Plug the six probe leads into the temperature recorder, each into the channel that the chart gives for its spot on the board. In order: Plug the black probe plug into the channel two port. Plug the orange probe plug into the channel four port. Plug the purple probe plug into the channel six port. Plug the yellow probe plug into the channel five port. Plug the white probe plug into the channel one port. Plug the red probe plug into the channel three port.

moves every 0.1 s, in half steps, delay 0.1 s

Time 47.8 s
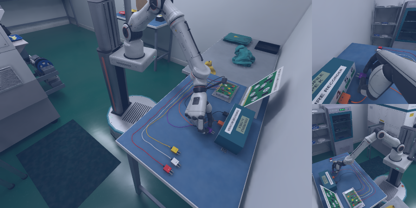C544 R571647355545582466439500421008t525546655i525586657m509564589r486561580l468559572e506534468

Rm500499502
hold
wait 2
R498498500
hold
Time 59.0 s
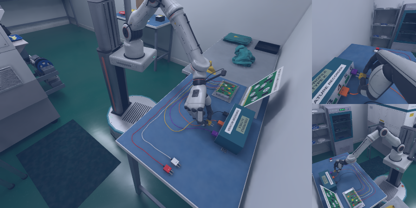C544 R570641362544583466439500420008t525545655i525584657m509563590r485560580l469560572e504527473

R524524503
R513518499500500498500
R507508497
hold
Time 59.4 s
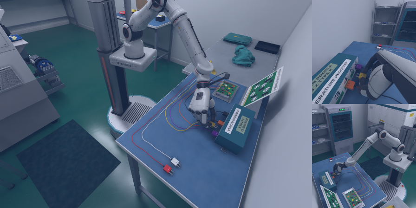C544 R577647363545583466439500421008t525545655i525584657m509563590r485560580l469560572e509532472

R498500502
hold
hold
R506496493500496500500
R513496486500492500500
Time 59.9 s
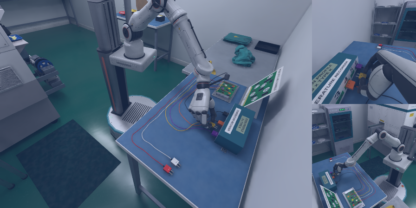C544 R577647363545583466439501421008t525545655i525584657m509563590r485560580l469560572e509532472

R513496486t501508497m500501499r500501499
R510496492i501493497
R509496494
R509498496t501510496i502491496m500500501r500500501l501500501
